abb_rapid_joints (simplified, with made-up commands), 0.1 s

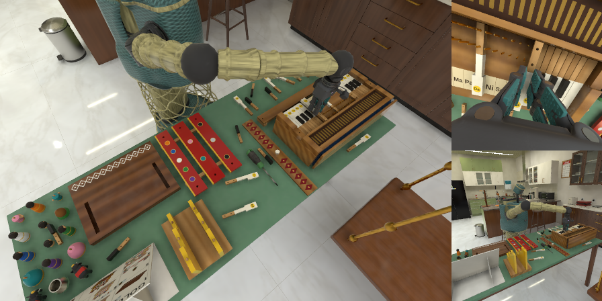R joints 117 20 60 77 120 79 70, 868 -46 143, 0 0 -100, -38 -92 1, 13. Torso joints 457. Base. Camera 873 -785 890, -27 41 -87, 85 53 -1
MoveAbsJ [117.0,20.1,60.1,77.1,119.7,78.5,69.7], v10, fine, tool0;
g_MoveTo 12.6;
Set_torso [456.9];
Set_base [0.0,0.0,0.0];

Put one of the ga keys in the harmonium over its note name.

MoveAbsJ [116.6,20.1,60.0,77.2,119.6,78.1,69.8], v40, fine, tool0;
g_MoveTo 6.8;
